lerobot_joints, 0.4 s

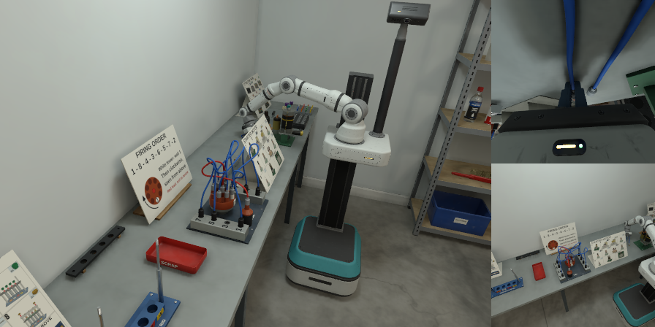R joints 106 75 60 10 82 12, -59 -538 816, 34 52 -78, -84 54 0, 6. Torso joints 589. Base. Camera 1935 -61 1716, -86 -24 -45, -30 95 6
{"j1.pos": 106.5, "j2.pos": 74.9, "j3.pos": 60.4, "j4.pos": 10.1, "j5.pos": 82.0, "j6.pos": 11.8, "grip.pos": 6, "t1.pos": 589.4, "forward.pos": 0.0, "left.pos": 0.0, "turn_left.pos": 0.0}

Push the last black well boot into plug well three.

{"j1.pos": 106.3, "j2.pos": 75.1, "j3.pos": 60.2, "j4.pos": 10.4, "j5.pos": 82.0, "j6.pos": 11.9, "grip.pos": 33, "t1.pos": 589.3, "forward.pos": -0.1, "left.pos": 0.0, "turn_left.pos": 0.0}
